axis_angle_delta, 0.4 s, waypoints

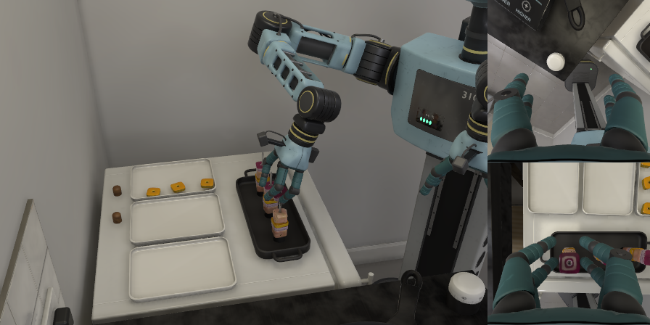R 479 -208 155, 34 -23 -91, -56 -83 0, 32, tips 19 -25 131, 19 23 130, -19 26 131, -19 -25 131. L 399 164 283, 0 0 -100, 0 -100 0, 112, tips 19 66 131, 19 -66 131, -19 -66 131, -19 66 131. Base. Camera 1164 384 837, -59 -59 -56, -70 71 -1

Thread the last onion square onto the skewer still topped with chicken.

right position: -0.1 0.0 2.0; rotation: -0.62 -0.77 -0.15 0.1; gripper: 3.9; thumb: 0.0 -0.2 0.1; index: 0.0 0.5 0.1; middle: 0.0 0.2 0.0; ring: 0.0 -0.3 0.1
left position: -0.1 0.0 0.0
base: 0.0 0.0 0.0
